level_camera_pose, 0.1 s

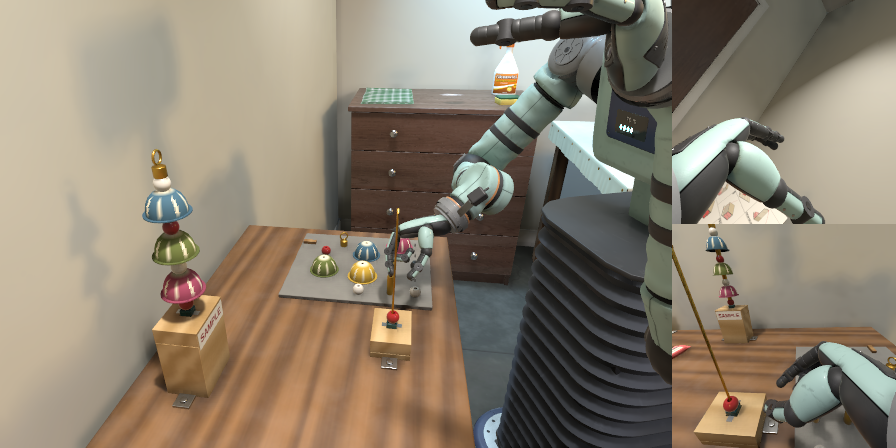R 103 397 613, -31 67 -68, -91 0 41, 9, tips 13 24 104, 13 56 105, 6 37 61. L 99 8 305, -98 -1 20, 19 34 92, 81, tips 13 10 103, 18 -89 104, 3 -90 105. Base. Camera 483, -1 45 89, 100 1 0
R526599403469567432409500541009t500500500i500500500m500500500 L525502326402499520519534592081t500500500i500500500m500500500 B500500500

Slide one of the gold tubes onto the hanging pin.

R527598416469567432409500541008t500499500i500500501m500500502
